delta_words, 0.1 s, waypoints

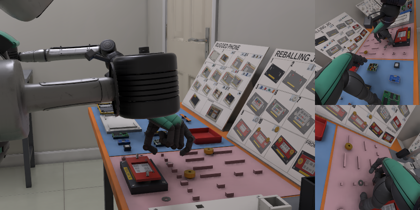R 27 308 858, 3 100 -1, 97 -3 -25, 35, tips 15 12 112, 15 81 113, 6 44 73, -10 41 62, -22 40 56. L -66 245 1072, 7 96 -29, -79 23 57, 96, tips 15 12 123, 21 -106 124, 4 -106 125, -13 -107 122, -28 -104 102. Base. Camera 335, 0 21 98, 100 0 0

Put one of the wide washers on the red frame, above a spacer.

R right 2 down 8 away 1 cw 1 open 1t500500500i501500500m500500500r500500503l501500502 L right 0 ccw 1 B501500500
